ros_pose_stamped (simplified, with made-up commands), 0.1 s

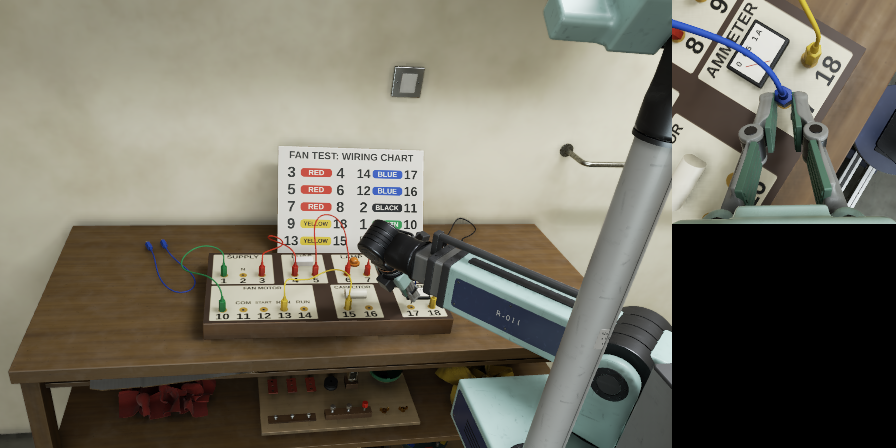R 499 200 96, 32 -50 -81, -85 -53 0, 12. Base. Camera -560 622 884, 85 -18 -49, -16 -98 9
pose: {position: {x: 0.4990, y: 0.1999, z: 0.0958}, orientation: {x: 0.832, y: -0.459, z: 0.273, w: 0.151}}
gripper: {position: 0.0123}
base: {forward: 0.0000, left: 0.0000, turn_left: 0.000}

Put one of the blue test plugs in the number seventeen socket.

pose: {position: {x: 0.4990, y: 0.1999, z: 0.0918}, orientation: {x: 0.828, y: -0.457, z: 0.284, w: 0.157}}
gripper: {position: 0.0000}
